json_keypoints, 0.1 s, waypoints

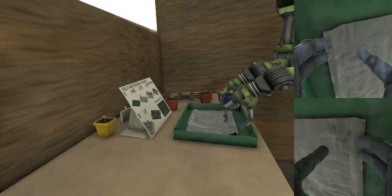R 495 -6 70, 32 -9 -94, -91 25 -33, 41, tips 0 -30 146, 12 28 147, -12 29 147. L 559 245 64, 33 -9 -94, 85 -41 34, 41, tips 0 30 145, 12 -28 147, -12 -28 147. Base. Camera 825 952 356, 14 -96 -22, -99 -13 -9
{"right": {"points": [457.1, 4.3, 182.7, 523.4, -13.9, 79.7, 467.5, 1.1, 59.3], "thumb": [0.0, -29.9, 145.7], "index": [11.5, 28.4, 146.7], "middle": [-11.5, 28.7, 146.8]}, "left": {"points": [519.4, 255.8, 176.8, 584.9, 232.8, 74.3, 533.4, 257.7, 53.8], "thumb": [0.0, 29.7, 145.4], "index": [11.5, -28.1, 146.5], "middle": [-11.5, -28.3, 146.6]}, "base": [0.0, 0.0, 0.000]}

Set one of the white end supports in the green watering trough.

{"right": {"points": [478.2, -30.1, 218.4, 536.7, -48.6, 110.9, 480.9, -31.1, 94.7], "thumb": [0.0, -29.3, 145.6], "index": [11.5, 28.6, 146.7], "middle": [-11.5, 29.4, 146.7]}, "left": {"points": [519.5, 255.8, 212.8, 584.8, 232.8, 110.3, 533.4, 257.6, 89.8], "thumb": [0.0, 29.3, 145.4], "index": [11.5, -28.6, 146.6], "middle": [-11.5, -28.6, 146.6]}, "base": [-0.2, -0.2, 0.000]}
